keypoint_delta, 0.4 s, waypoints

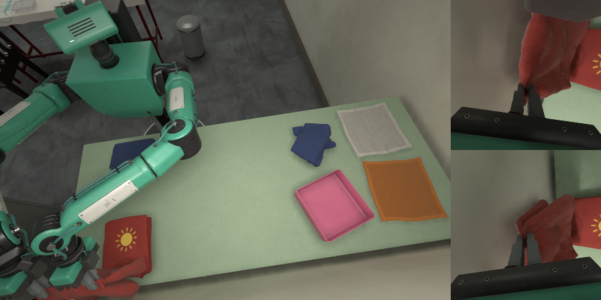R -543 635 -133, 9 80 -60, -12 60 79, 6. L -408 635 -111, 8 80 -60, -11 60 79, 7. Base. Camera 947, -6 91 40, 100 6 0

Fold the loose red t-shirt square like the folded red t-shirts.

R505507481502489489503487480 L502507485503486481501489490 B500500500
